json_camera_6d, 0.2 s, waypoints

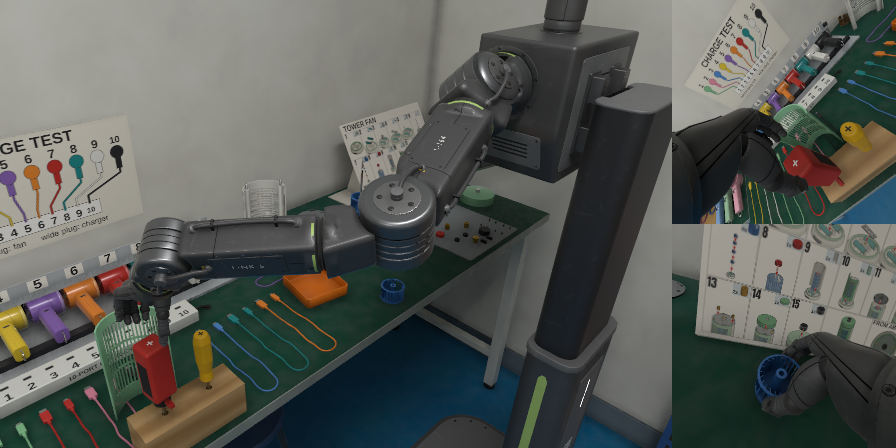R 259 -71 1725, -38 89 27, -45 -43 78, 51, tips 13 7 105, 20 71 106, 6 72 105, -8 34 52, -17 32 47. L -282 158 803, -8 91 42, 67 36 -65, 61, tips 13 -3 104, 18 -76 105, 4 -76 106, -10 -76 102, -23 -75 92. Base. Camera 1582, 2 -88 -48
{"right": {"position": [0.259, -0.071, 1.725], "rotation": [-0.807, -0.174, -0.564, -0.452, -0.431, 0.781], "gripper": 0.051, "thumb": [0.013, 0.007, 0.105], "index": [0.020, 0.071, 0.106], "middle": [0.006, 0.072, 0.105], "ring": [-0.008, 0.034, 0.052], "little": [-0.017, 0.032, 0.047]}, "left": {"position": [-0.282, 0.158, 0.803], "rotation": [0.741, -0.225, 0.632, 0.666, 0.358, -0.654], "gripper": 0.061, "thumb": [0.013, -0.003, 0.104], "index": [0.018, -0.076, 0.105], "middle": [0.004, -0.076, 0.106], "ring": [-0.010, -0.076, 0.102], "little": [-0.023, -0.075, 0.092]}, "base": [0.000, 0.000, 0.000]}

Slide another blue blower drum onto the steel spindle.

{"right": {"position": [0.259, -0.072, 1.725], "rotation": [-0.807, -0.174, -0.564, -0.453, -0.431, 0.781], "gripper": 0.037, "thumb": [0.013, 0.023, 0.103], "index": [0.020, 0.062, 0.105], "middle": [0.005, 0.063, 0.104], "ring": [-0.008, 0.034, 0.050], "little": [-0.017, 0.032, 0.045]}, "left": {"position": [-0.282, 0.158, 0.803], "rotation": [0.741, -0.225, 0.632, 0.666, 0.358, -0.654], "gripper": 0.061, "thumb": [0.013, -0.002, 0.105], "index": [0.018, -0.076, 0.106], "middle": [0.004, -0.077, 0.106], "ring": [-0.010, -0.077, 0.102], "little": [-0.023, -0.077, 0.091]}, "base": [0.000, 0.000, 0.000]}
